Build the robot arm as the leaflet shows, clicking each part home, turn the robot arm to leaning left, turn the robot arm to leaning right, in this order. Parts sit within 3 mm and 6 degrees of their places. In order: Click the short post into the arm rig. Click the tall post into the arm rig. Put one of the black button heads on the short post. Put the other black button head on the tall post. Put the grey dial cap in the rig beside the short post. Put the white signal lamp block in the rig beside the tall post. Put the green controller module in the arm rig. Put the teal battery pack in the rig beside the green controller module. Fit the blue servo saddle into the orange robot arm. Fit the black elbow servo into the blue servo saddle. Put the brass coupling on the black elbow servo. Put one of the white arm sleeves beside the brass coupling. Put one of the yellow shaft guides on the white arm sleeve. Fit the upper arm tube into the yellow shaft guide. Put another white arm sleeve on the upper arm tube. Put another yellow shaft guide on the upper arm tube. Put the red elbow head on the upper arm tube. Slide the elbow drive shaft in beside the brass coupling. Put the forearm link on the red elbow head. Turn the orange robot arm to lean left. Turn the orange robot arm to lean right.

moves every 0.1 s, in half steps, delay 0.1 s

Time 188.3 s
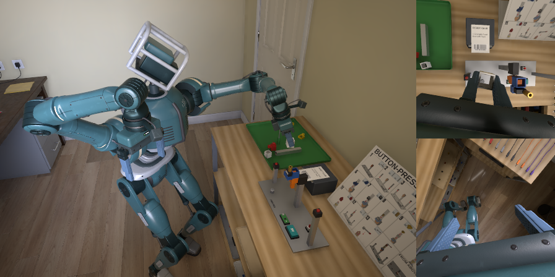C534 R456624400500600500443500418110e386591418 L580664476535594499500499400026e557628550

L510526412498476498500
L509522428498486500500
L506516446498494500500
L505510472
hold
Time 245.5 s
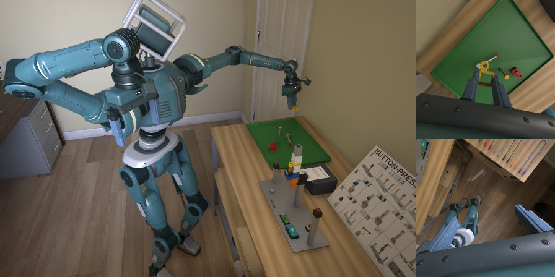C534 R456596400500600500443500418110e386563418 L608677578513598488426501433026e534617617

L483440438500536500500
L483440438500536500500
L482440440500536502500
L480442440500536502500
L481442436500536500500
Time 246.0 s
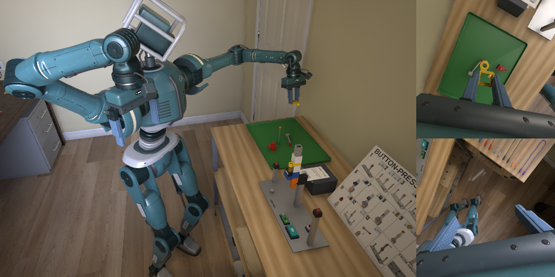C534 R456596400500600500443500418110e386563418 L604660562508598484407501463026e538615613

L479444433500536500500e526480466
L477448435500536500500
L474450432500538500500
L472456430500538500500
L471460426500536500500
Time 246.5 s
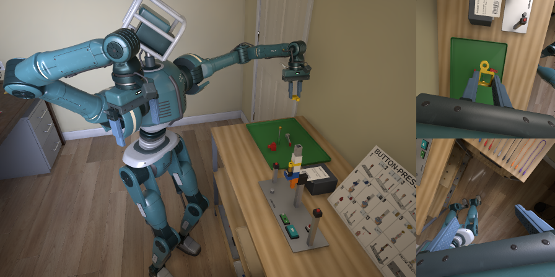C534 R456596400500600500443500418110e386563418 L597644541501598482400502501026e547610602

L471464426500534500500
L469466425500536502500
L467468425500538500500
L469474421500536500500
L472478420500536500500
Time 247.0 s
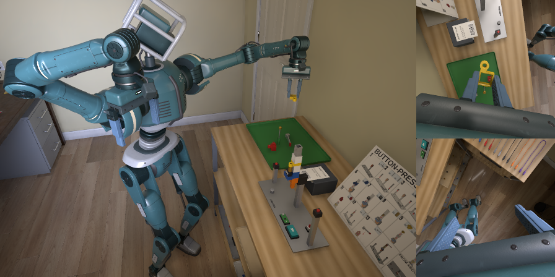C534 R456596400500600500443500418110e386563418 L588634521495598483406502535026e554606587

L476486417500536500500e518478434
L481496415500536500500
L485504414498536500500
L489512413498536500500
L493518413500536500500
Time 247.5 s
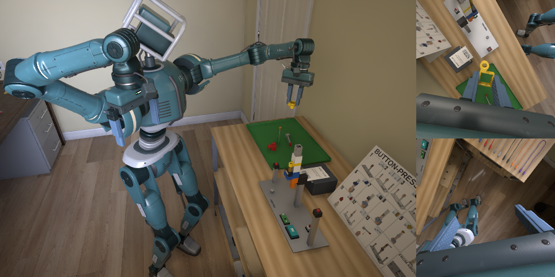C534 R456596400500600500443500418110e386563418 L583633497489598485424502565026e558603567

L495520416500536500500
L497522416500536500500
L497524414500536500500
L495522414498536498500
L497522414498536498500
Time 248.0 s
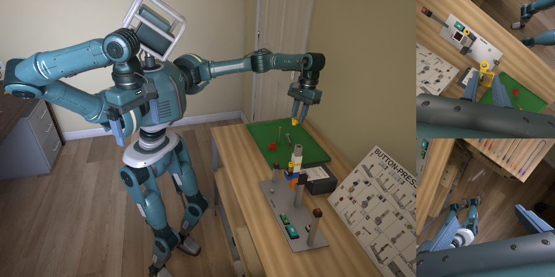C534 R456596400500600500443500418110e386563418 L582638476484598490448501585026e557603546

L499522416500536500500
L498522422500534500500
L497516438500526498500
L497510459498518498500
L498506477498510498500
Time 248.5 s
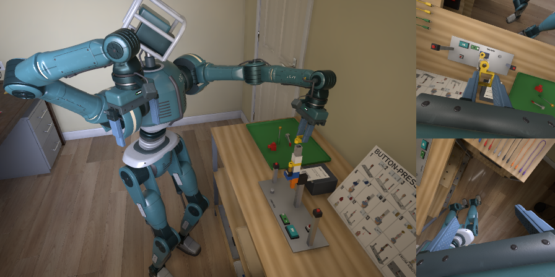C534 R456596400500600500443500418110e386563418 L581644454482598495479501598026e542603512

hold
hold
hold
hold
hold
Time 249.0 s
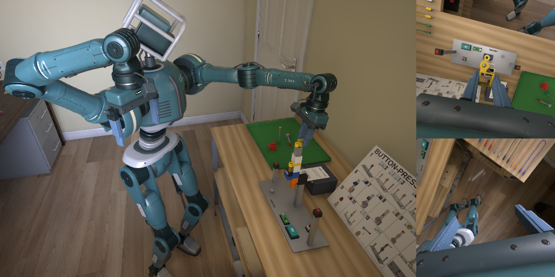C534 R456596400500600500443500418110e386563418 L581644452483598495482502598026e540603509

L493508503502500500500
L486516508
L488514508
L495508505500498502500
hold
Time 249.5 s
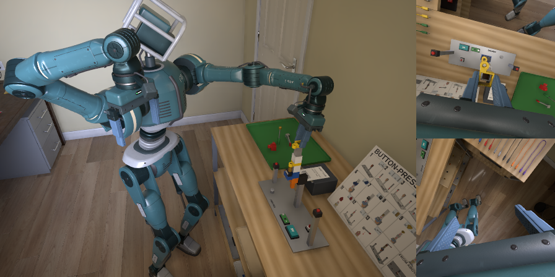C534 R456596400500600500443500418110e386563418 L579647453482598496482501598026e545605516

hold
hold
hold
L500502500
L500502502
L500504502498500498500
